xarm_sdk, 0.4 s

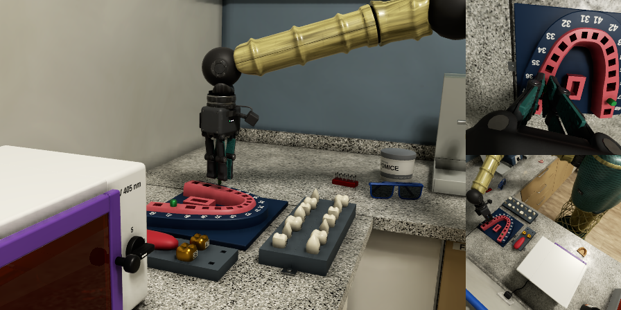R 904 -214 82, 0 0 -100, -17 99 0, 8. Base. Camera 117 578 380, 67 -71 -23, -72 -69 2
arm.set_servo_cartesian([903.6, -213.7, 82.3, 180.0, 0.1, -170.3])
arm.set_gripper_position(63)
base.move(0.0, 0.0, 0.0)

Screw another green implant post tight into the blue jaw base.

arm.set_servo_cartesian([903.1, -212.0, 68.7, 179.3, -0.6, -170.3])
arm.set_gripper_position(52)
